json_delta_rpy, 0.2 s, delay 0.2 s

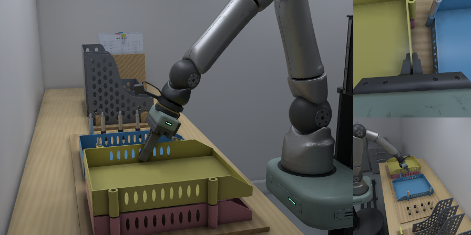R 526 64 92, 48 0 -88, 3 -100 1, 3. Camera 683 1134 468, -21 -94 -25, -97 22 -1

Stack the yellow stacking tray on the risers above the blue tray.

{"arm": {"position": {"x": -1.1, "y": -0.6, "z": 30.5}, "grip": 0.00}}
